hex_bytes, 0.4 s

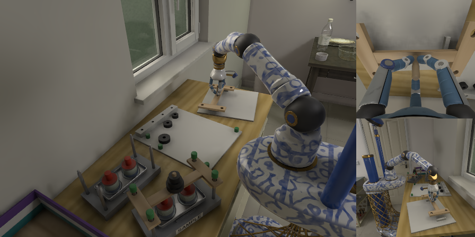R 196 662 1186, 0 100 -1, -80 0 -60, 8, tips 0 -12 146, 10 6 146, -11 6 146. Base. Camera 744, -3 58 82, 100 5 0

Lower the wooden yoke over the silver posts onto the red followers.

916BE060D804800868FFF800800800800800800800800800800800800
